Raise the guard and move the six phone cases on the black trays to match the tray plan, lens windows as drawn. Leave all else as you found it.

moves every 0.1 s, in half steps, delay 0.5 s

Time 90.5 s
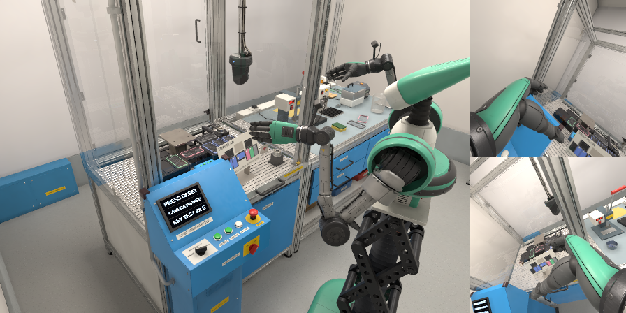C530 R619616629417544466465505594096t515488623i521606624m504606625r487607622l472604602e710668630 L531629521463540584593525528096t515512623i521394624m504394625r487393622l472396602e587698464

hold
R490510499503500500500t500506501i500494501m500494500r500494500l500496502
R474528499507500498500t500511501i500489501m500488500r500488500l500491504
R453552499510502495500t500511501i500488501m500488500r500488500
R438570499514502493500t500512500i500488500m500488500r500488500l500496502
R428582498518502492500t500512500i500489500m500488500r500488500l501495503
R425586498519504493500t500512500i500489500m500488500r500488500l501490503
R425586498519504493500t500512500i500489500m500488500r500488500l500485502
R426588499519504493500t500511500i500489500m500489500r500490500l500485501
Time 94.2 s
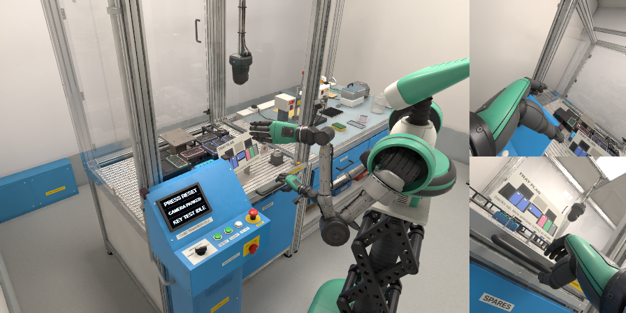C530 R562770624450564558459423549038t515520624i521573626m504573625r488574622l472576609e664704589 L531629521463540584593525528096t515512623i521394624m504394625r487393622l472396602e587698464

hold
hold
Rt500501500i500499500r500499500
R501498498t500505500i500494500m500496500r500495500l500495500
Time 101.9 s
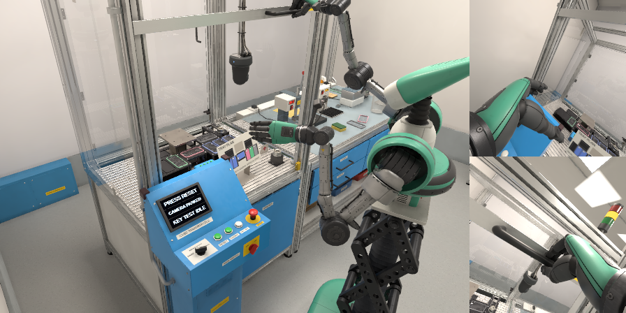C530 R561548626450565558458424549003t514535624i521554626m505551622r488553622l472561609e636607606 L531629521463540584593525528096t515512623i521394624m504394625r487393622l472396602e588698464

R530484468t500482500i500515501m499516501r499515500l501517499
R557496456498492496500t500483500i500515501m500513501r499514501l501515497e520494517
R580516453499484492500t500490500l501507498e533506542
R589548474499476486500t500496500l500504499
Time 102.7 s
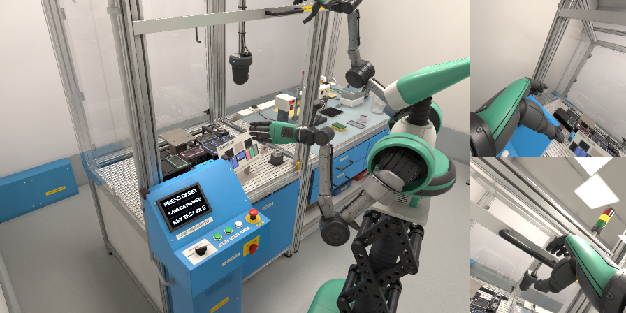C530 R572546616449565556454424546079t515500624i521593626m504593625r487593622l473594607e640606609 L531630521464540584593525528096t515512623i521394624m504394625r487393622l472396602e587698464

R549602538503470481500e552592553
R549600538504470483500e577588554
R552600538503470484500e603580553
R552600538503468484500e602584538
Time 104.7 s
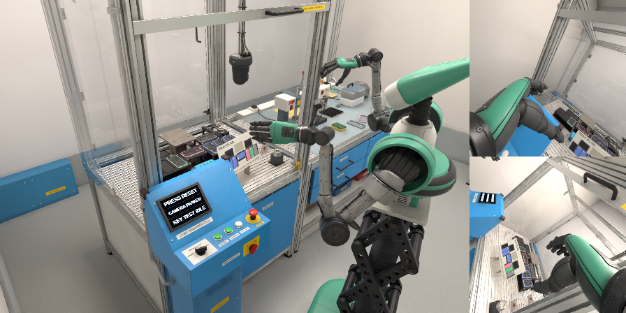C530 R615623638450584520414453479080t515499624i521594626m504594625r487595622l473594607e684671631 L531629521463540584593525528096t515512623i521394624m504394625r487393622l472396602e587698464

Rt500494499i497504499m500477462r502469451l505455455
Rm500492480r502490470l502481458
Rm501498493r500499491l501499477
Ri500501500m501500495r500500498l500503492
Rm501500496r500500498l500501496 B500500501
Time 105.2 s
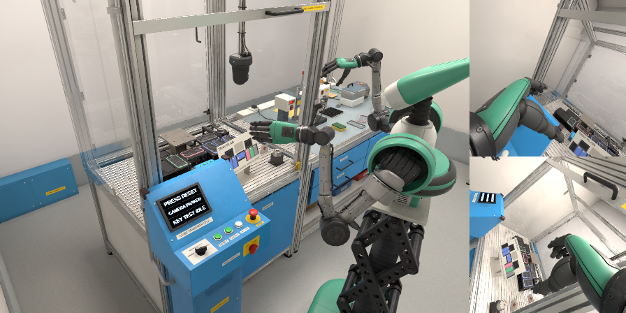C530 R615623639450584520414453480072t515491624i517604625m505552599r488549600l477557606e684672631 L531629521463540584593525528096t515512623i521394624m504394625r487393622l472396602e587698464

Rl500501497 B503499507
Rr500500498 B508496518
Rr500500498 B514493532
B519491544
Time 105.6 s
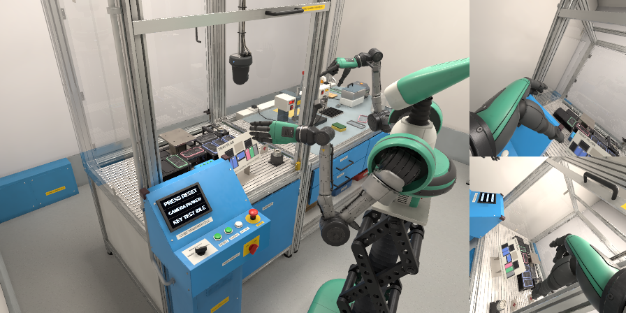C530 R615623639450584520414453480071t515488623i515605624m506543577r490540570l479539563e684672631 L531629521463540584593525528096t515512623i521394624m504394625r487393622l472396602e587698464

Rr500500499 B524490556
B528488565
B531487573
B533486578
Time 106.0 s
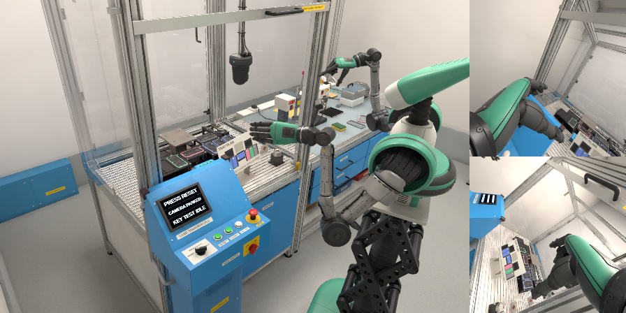C530 R611622638449584519415453477071t515488623i515604624m506544575r490540568l478540560e677672635 L530629517460540583591525531096t515512623i521394624m504394625r487393622l472396602e588698464

B535486580
B535486579
B533486576
B530487571
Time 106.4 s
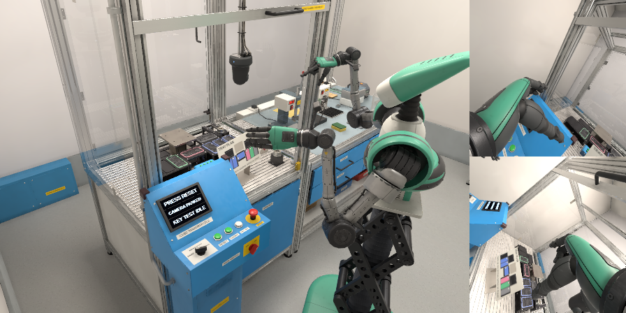C530 R580623637446584508421453461071t515488623i515604624m506544575r490540567l478540560e648672645 L524629503445540574584525548096t515512623i521394624m504394625r487393622l472396602e592698461

B527488564
B523490554
B518492542
B512495528
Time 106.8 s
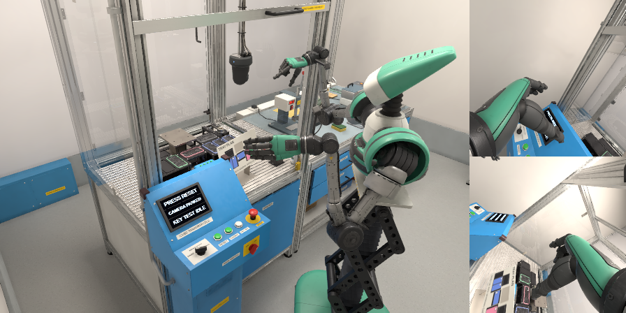C530 R545623627446584496431453444071t515488623i515604624m506544575r490540567l478540560e611672651 L521629484430540560571525566096t515512623i521394624m504394625r487393622l472396602e596698458

B506497515
B503497509
B505494514
B510490526
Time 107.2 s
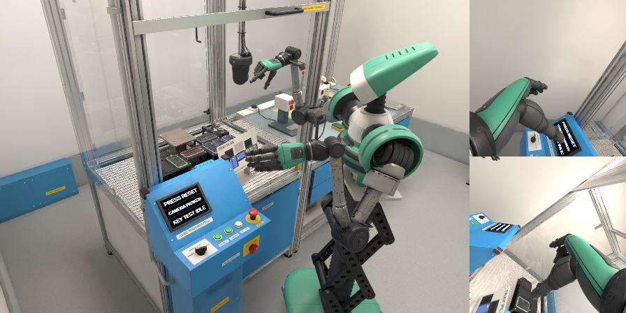C530 R525623617447584488440454435071t515488623i515604624m506544575r490540567l478540560e584671649 L521629472423540549561525575096t515512623i521394624m504394625r487393622l472396602e600698457

B515485540
B519481552
B523477562
B526475570
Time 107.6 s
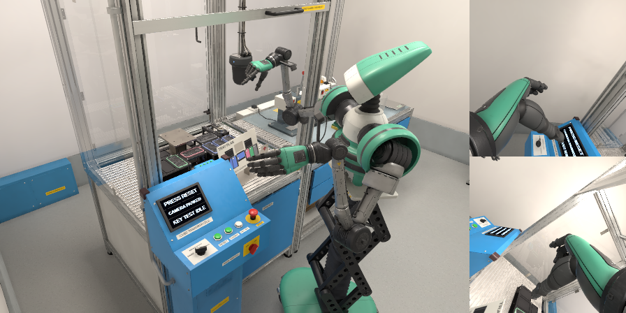C530 R519623613448584486444454432071t515488623i515604624m506544575r490540567l478540560e577671649 L523629468420540545557525578096t515512623i521394624m504394625r487393622l472396602e601698457

B528473576
B529472579
B529471580
B529472579
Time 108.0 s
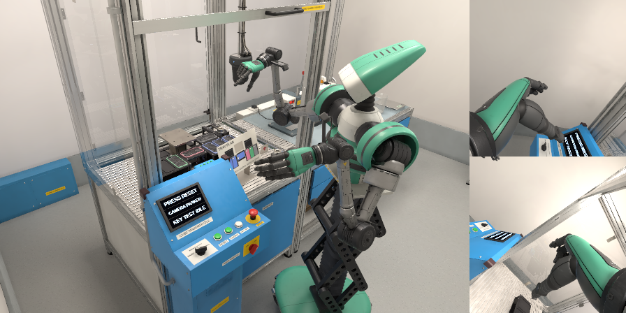C530 R504623604450584479452453425071t515488623i515604624m506544575r490540567l478540560e554672647 L525629461415540535547525585096t515512623i521394624m504394625r487393622l472396602e606698460

B528473574
B525476567
B521479559
B517482549
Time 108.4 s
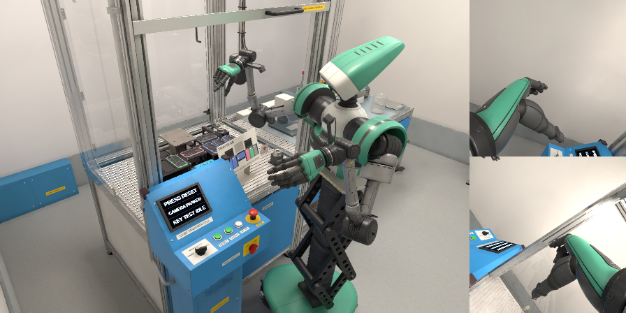C530 R478623583457584468472453416071t515488623i515604624m506544575r490540567l478540560e521672637 L534629449409540513525525594096t515512623i521394624m504394625r487393622l472396602e611698467

B513486536
B508492523
hold
hold
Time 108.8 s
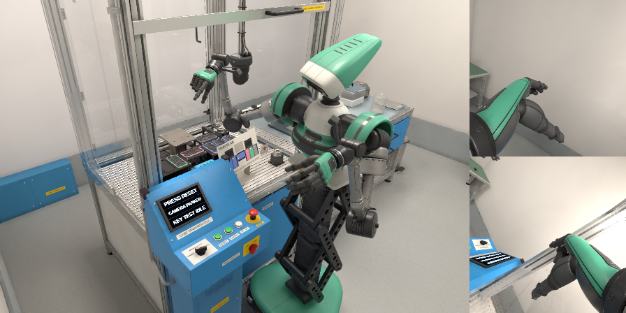C530 R462623563463584461487453412071t515488623i515604624m506544575r490540567l478540560e493671623 L541629441409540497508525596096t515512623i521394624m504394625r487393622l472396602e615698473

hold
hold
hold
hold
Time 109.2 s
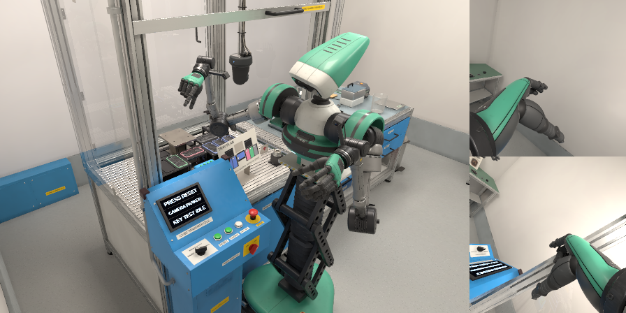C530 R456623552467584457495453412071t515488623i515604624m506544575r490540567l478540560e483671616 L546629438409540488499525597096t515512623i521394624m504394625r487393622l472396602e616698476

hold
hold
hold
hold
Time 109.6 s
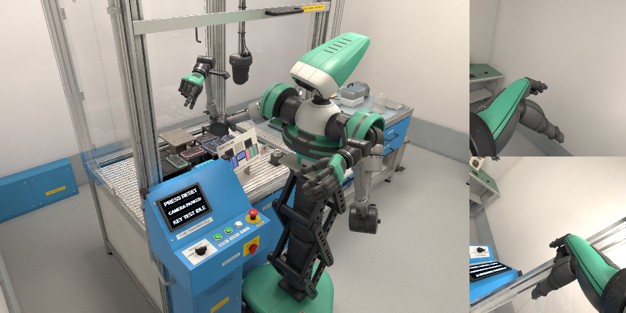C530 R458623552467584457495453412071t515488623i515604624m506544575r490540567l478540560e483672616 L547629438409540489499525597096t515512623i521394624m504394625r487393622l472396602e616698476

R501502498502500496500
R500510491502500490500e500494509
R499518482505500480500e500488520
R501530474509502467500e499482530
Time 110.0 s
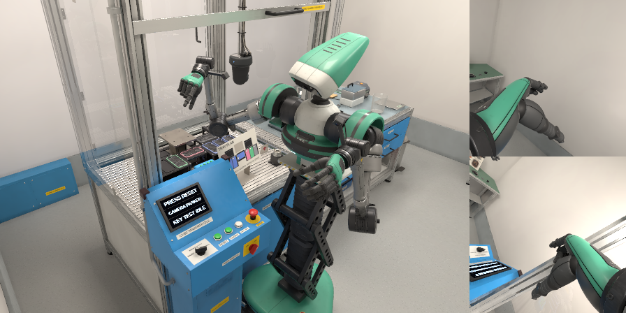C530 R457623552467584457495453412071t515488623i515604624m506544575r490540567l478540560e483672616 L546629438409540489499525597096t515512623i521394624m504394625r487393622l472396602e616698476

R501544470512506455500e499476537
R497558468514512445500e501470545
R490570473516520432500e504466553
R483582484519530421500e506456558
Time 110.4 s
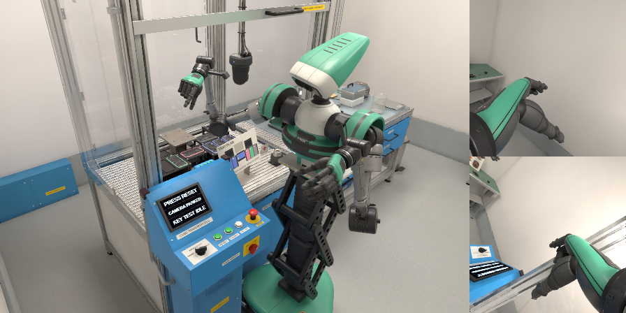C530 R457624551471586458493455411071t515488623i515604624m506544575r490540567l478540560e483670618 L546629438409540489499525597096t515512623i521394624m504394625r487393622l472396602e616698476

R474596495522542413500e511452562
R461606513525558408500e516446565
R447612535526574404500e521438565
R431616563529588403500e527432565
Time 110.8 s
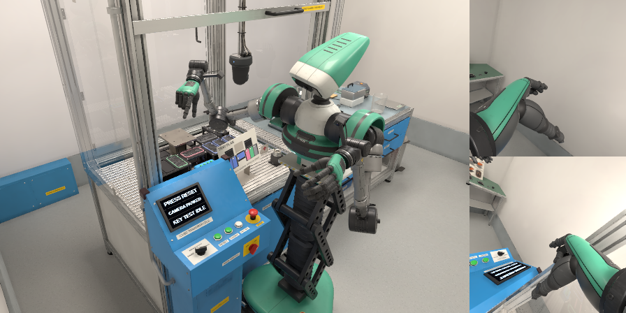C530 R458635545500595468475469408071t515488623i515604624m506544575r490540567l478540560e483664627 L547629438409540489499525597096t515512623i521394624m504394625r487393622l472396602e616698476

R417614594527604407500e532428563
R406610628527616413500e538428561
R401600662526626424500e541422554
R402584693524632434500e544422547
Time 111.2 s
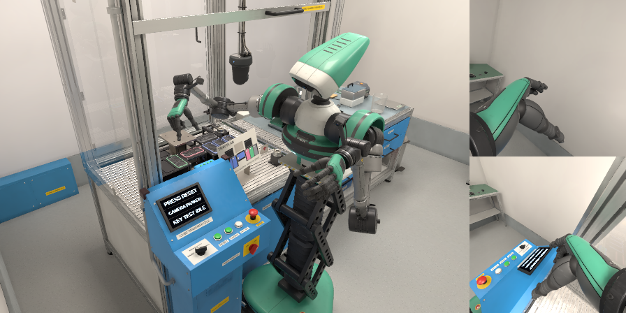C530 R454655545549583475439512422071t515488623i515604624m506544575r490540567l478540560e486653639 L546629438409540489499525597096t515512623i521394624m504394625r487393622l472396602e616698476

R410562720521634446500e548426540
R422538741517630457500e549428532
R444522750517624468500e550434525
R462496745512616479500
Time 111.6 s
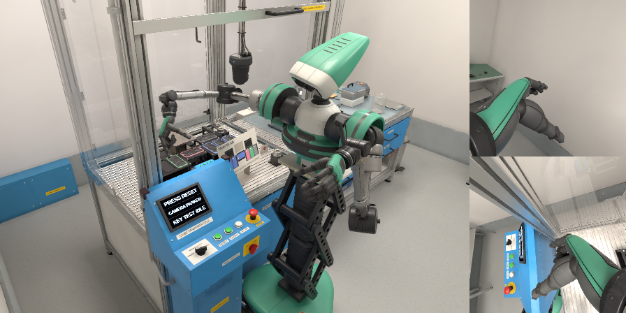C530 R438677565564551442430570484071t515488623i515604624m506544575r490540567l478540560e494638651 L546629438409540489499525597096t515512623i521394624m504394625r487393622l472396602e616698476

R481478727510604487500
R498468701510588493500
R508466664507572499500
R511468624504554502500e523470502
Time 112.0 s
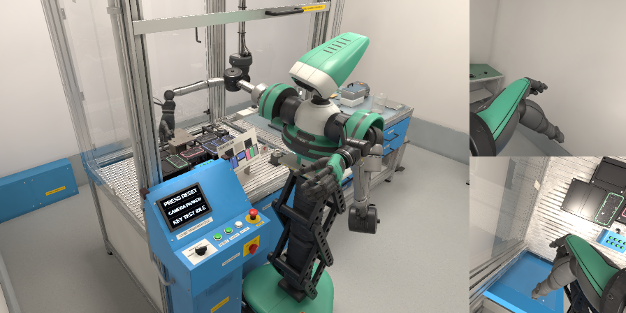C530 R416690616500547412484587547071t515488623i515604624m506544575r490540567l478540560e504624658 L546629438409540489499525597096t515512623i521394624m504394625r487393622l472396602e616698476

R510476579504534502500
R504488539503518499500
hold
hold
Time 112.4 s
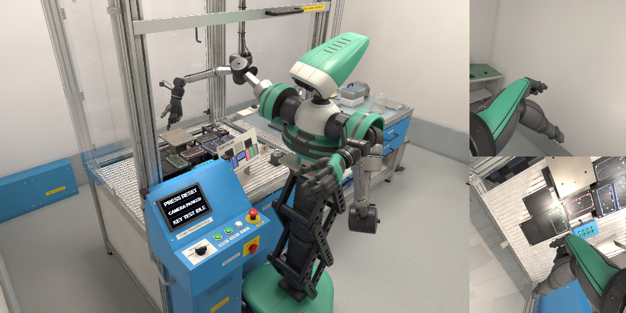C530 R412685656454553429519584550071t515488623i515604624m506544575r490540567l478540560e512615661 L546629438409540489499525597096t515512623i521394624m504394625r487393622l472396602e616698476

hold
hold
hold
hold
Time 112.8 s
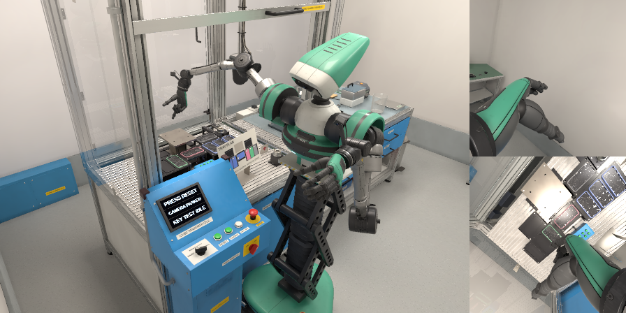C530 R413682671439554442530583546071t515488623i515604624m506544575r490540567l478540560e514612660 L547629438409540489499525597096t515512623i521394624m504394625r487393622l472396602e616698476

R500506500e503510503 L500506500e496508505
R500516500e506524507 L500516500e489520506
R502528501e507540508 L498530499e485532504
R502540501e506552507 L498540499e484544501
R500548500e505558504 L498548499e477552507
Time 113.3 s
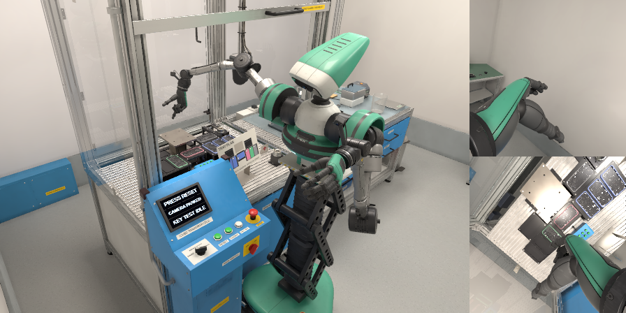C530 R413682671439554442530583546071t515488623i515604624m506544575r490540567l478540560e514612660 L546629438409540489499525597096t515512623i521394624m504394625r487393622l472396602e616698476

R500556500e503560503 L497558497501500498500e471560520
R500550500e501554503 L496558494e477556516
R500544500e502548501 L495554496503500499500e489550506
R500542500e501546498 L495554496503500499500e496548498
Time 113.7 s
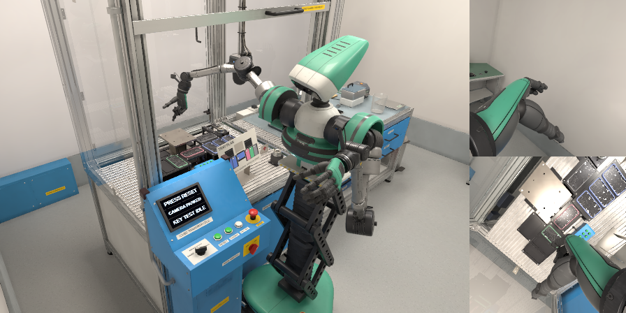C530 R413687671440554442530583547071t515488623i515604624m506544575r490540567l478540560e515619662 L546635438409540489499525597096t515512623i521394624m504394625r487393622l472396602e614704477

R500542500e501548498 L494556493502500496500e497548497
R500544500e501548498 L493560492502500496500e499550497
R500544500e501548498 L491560491503500497500e499550497
R500542500e501546498 L493558492503500497500e497548497
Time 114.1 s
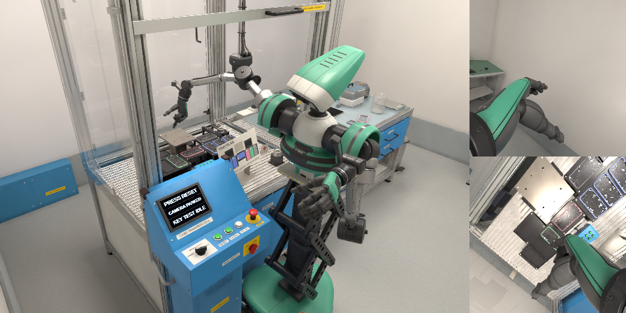C530 R413698671440554442530583547071t515488623i515604624m506544575r490540567l478540560e515631662 L545647437409541489499524597096t515512623i521394624m504394625r487393622l472396602e610716480

R502540501501500498500e501546498 L493556492e499548497
R502542501e499546497 L493560492502500496500e498550499
R500544500e500546496 L491562491503500497500e499550497
R500544500e500546496 L491564491504500495500e498550499
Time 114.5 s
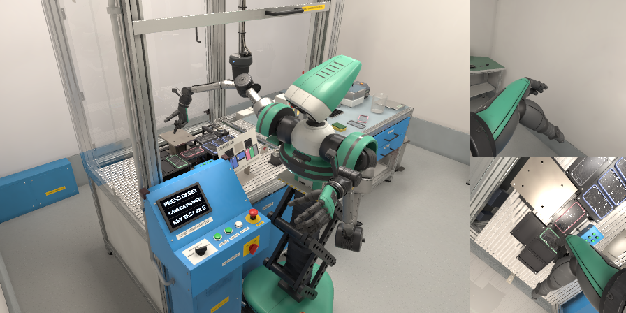C530 R413707671440554442530583547071t515488623i515604624m506544575r490540567l478540560e515641662 L544659436410543490500523597096t515512623i521394624m504394625r487393622l472396602e610726480

R500540500e502544496 L491562491e499550497
R500540500e502546496 L491564491503500497500e498550499
R500542500e502548496 L491568491504500495500e498552499
R502542501e502548496 L491566491504500495500e499550497
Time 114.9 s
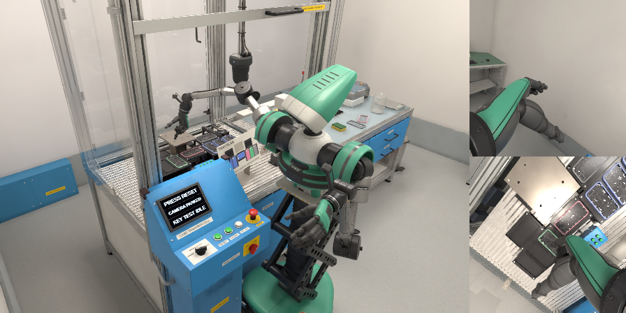C530 R413716671440555442530583547071t515488623i515604624m506544575r490540567l478540560e515651661 L542672434411545491500521598096t515512623i521394624m504394625r487393622l472396602e609736480

R502534501e504544495 L491556491503500497500e493546490
R502524501499500502500e504538495 L494540493e490538484
Re504526500 L497520497501500498500
hold
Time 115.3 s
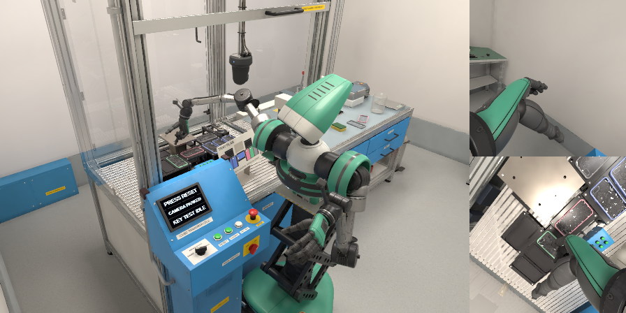C530 R413725671440555442530583547071t515488623i515604624m506544575r490540567l478540560e514660660 L540686432413548492501518598096t515512623i521394624m504394625r487393622l472396602e609747480

hold
hold
hold
R519506511505502498500t500501500i500499500
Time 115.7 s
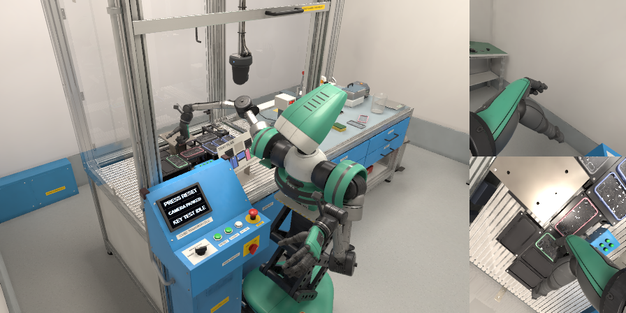C530 R413730671440554442530583547071t515488623i515604624m506544575r490540567l478540560e515668660 L539694431413550493501517599096t515512623i521394624m504394625r487393622l472396602e608755477

R541510526511506494500t500506501i500493501
R567512546518508490500t500511501i500489501
R582514555521510488500t500513500i500491499
R589516561526510486500t500512495
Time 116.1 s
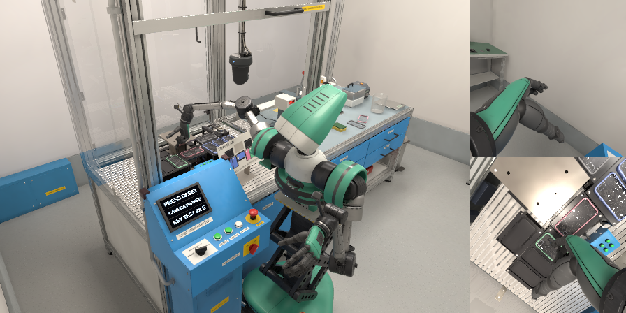C530 R413730671440554442530583547071t515488623i515604624m506544575r490540567l478540560e515668660 L539694431413550493501517599096t515512623i521394624m504394625r487393622l472396602e608754477

R590518559529512485500t500511490i500493490
R586518557532512484500t500505493i500495492
R582518556532514484500t500503494i500497492
R578516551533514482500t500504497i500499500m500500499r500500499l500500499
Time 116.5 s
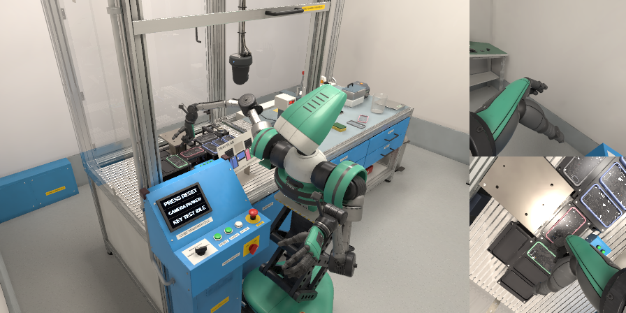C530 R427733681440565453538574555051t515501624i515590626m506544575r490540567l478540560e523662660 L539694431413550493501517599096t515512623i521394624m504394625r487393622l472396602e608754477

R572514549533514482500t498501499i499499498m499500500
R566512544534514483500m499500500
R563514540534514483500t500498500i500500498
R561514539534514483500m501500500
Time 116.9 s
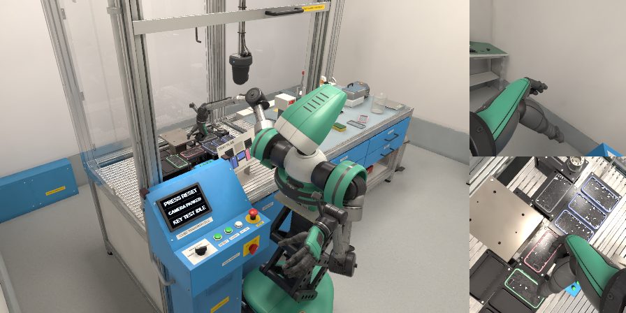C530 R445738694445579475550556566039t515510615i515584616m506544575r490540567l478540560e531653657 L539694431414550493501517599096t515512623i521394624m504394625r487393622l472396602e608754477

R559514540533514482500m501500500
R559516540532514484500
R560520541534514485500
R565528545532514484500
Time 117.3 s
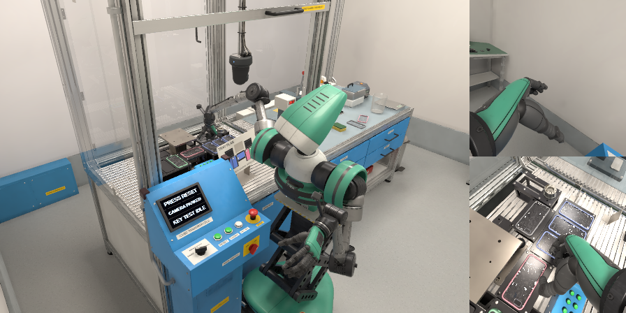C530 R458740703452588497561536571038t514511614i515583615m505544574r490540566l478540559e529644651 L539694431414550493501517599096t515512623i521394624m504394625r487393622l472396602e608754477

R564534547526512486500
R551536541517508492500e456524500
R536532532
R518520517
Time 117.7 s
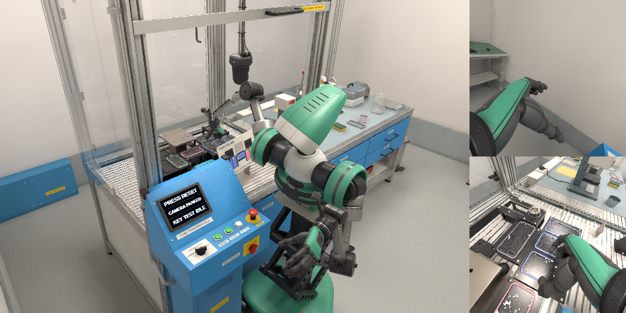C530 R473744714465590525571509569038t515510614i515583615m506544574r490540566l478540559e519640644 L539694431414550493501517599096t515512623i521394624m504394625r487393622l472396602e608754477

hold
hold
hold
hold
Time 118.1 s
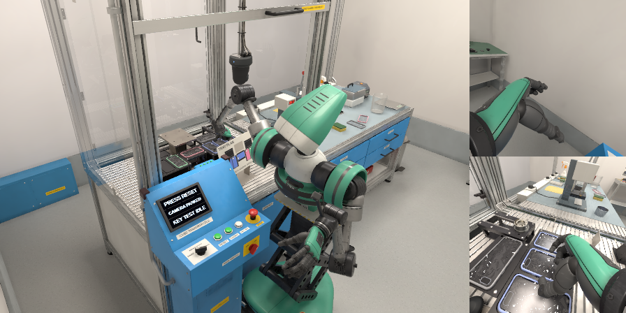C530 R483751722471589535575498566038t515510614i515583615m506544574r490540566l478540559e511644644 L539694431414550493501517599096t515512623i521394624m504394625r487393622l472396602e608754477

hold
hold
R501508498499500497500t500498504i500503504
R502514496497502497500
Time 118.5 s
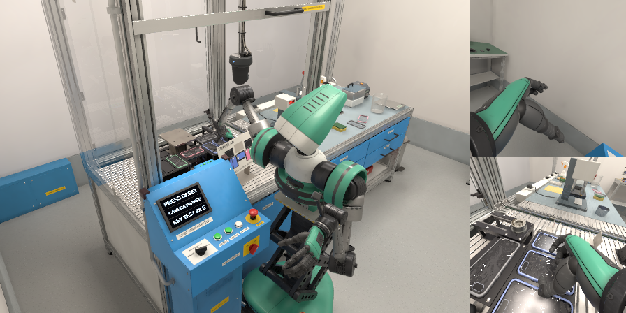C530 R483752723471589535575498566038t515510614i515583615m506544574r490540566l478540559e510645644 L539694431414550493501517599096t515512623i521394624m504394625r487393622l472396602e608754477

R502518496i500502503
R500514500t500499501 L500500500
R500514500498500499500
R500514500
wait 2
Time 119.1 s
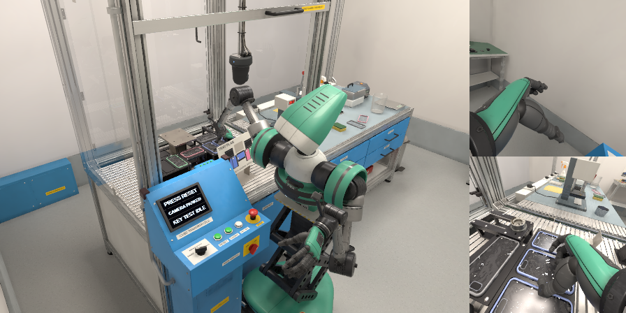C530 R484754722473590534575498566042t515508618i515586619m506544574r490540566l478540559e510646645 L539694431414550493501517599096t515512623i521394624m504394625r487393622l472396602e608754477

hold
R500510500t500502498i500497496
R500516500t500505492i500495492
R500512500t499505494i500499500
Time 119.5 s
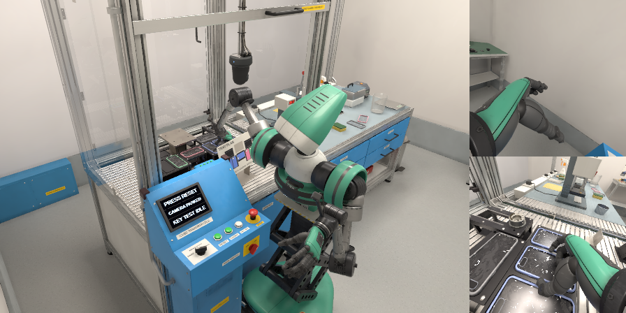C530 R484756722473590533575498566043t515507618i515586619m506544574r490540566l478540559e509648646 L539694431414550493501517599096t515512623i521394624m504394625r487393622l472396602e608754477

R499504502t499506502i500495503m500500499
Rt499507500i500492499m500500497r500501498l501500498
Rt500508499i501491497r500500497
Rt500509497i501491496m500500497r500500497l501500497
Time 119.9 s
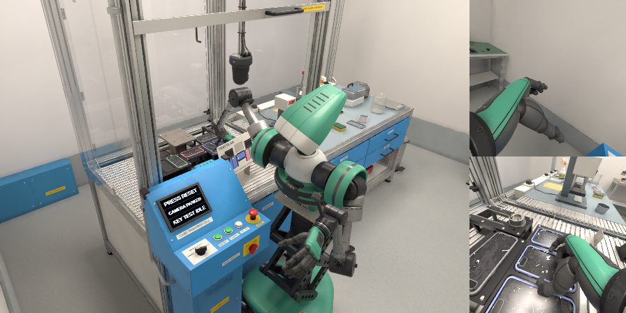C530 R484757722472590533575499566040t517509615i515584615m506544574r490540566l478540559e508649646 L539694431413550493501516599096t515512623i521394624m504394625r487393622l472396602e608754477

Rt499510498i501490497m500500497r500500497
Rt499510498i501488498m500500497l500500498
R499500502
R498492504t499511498i501486497m500500497r500501498l500501498
